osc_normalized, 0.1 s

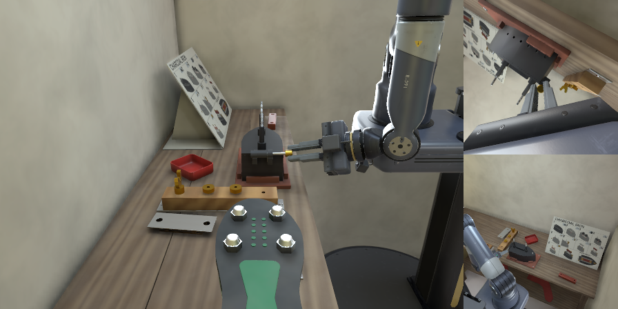R 368 193 92, 91 -32 -26, 1 65 -76, 14. Base. Camera 452 925 412, 7 -91 -40, -100 -7 -4

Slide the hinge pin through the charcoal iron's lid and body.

[0.015, 0.000, -0.001, 0.000, 0.000, 0.000, 1.00, 0.000, 0.000, 0.000]
